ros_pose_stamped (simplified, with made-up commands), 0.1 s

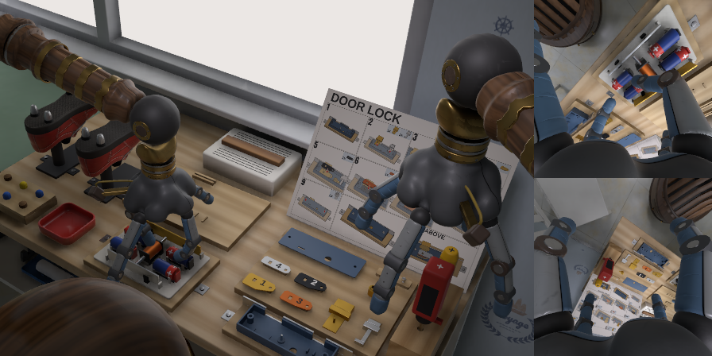R 594 -228 345, 0 0 -100, 0 100 0, 195, tips 0 -110 179, 109 0 179, 0 109 179, -109 0 179. L 500 246 98, 0 0 -100, -23 97 0, 49, tips 0 34 179, 146 0 157, 0 -34 179, -145 0 158. Base. Camera -8 -479 936, 58 54 -61, 70 -71 5
right_pose: {position: {x: 0.5943, y: -0.2283, z: 0.3449}, orientation: {x: 0.000, y: -1.000, z: 0.000, w: 0.001}}
right_gripper: {position: 0.1954}
right_thumb: {thumb_x: 0.0000, thumb_y: -0.1096, thumb_z: 0.1789}
right_index: {index_x: 0.1094, index_y: 0.0000, index_z: 0.1790}
right_middle: {middle_x: 0.0000, middle_y: 0.1094, middle_z: 0.1790}
right_ring: {ring_x: -0.1094, ring_y: 0.0000, ring_z: 0.1790}
left_pose: {position: {x: 0.5002, y: 0.2462, z: 0.0980}, orientation: {x: 0.118, y: -0.993, z: 0.000, w: 0.002}}
left_gripper: {position: 0.0486}
left_thumb: {thumb_x: 0.0000, thumb_y: 0.0342, thumb_z: 0.1788}
left_index: {index_x: 0.1457, index_y: 0.0001, index_z: 0.1574}
left_middle: {middle_x: 0.0000, middle_y: -0.0340, middle_z: 0.1790}
left_ring: {ring_x: -0.1452, ring_y: 0.0002, ring_z: 0.1578}
base: {forward: 0.0000, left: 0.0000, turn_left: 0.000}

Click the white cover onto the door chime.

right_pose: {position: {x: 0.5940, y: -0.2284, z: 0.3449}, orientation: {x: 0.000, y: -1.000, z: 0.000, w: 0.001}}
left_pose: {position: {x: 0.5291, y: 0.2572, z: 0.1034}, orientation: {x: 0.166, y: -0.986, z: 0.000, w: 0.002}}
left_gripper: {position: 0.0488}
left_thumb: {thumb_x: 0.0000, thumb_y: 0.0343, thumb_z: 0.1788}
left_index: {index_x: 0.1459, index_y: 0.0001, index_z: 0.1580}
left_middle: {middle_x: 0.0000, middle_y: -0.0341, middle_z: 0.1790}
left_ring: {ring_x: -0.1455, ring_y: 0.0002, ring_z: 0.1575}
base: {forward: 0.0000, left: -0.0001, turn_left: 0.000}
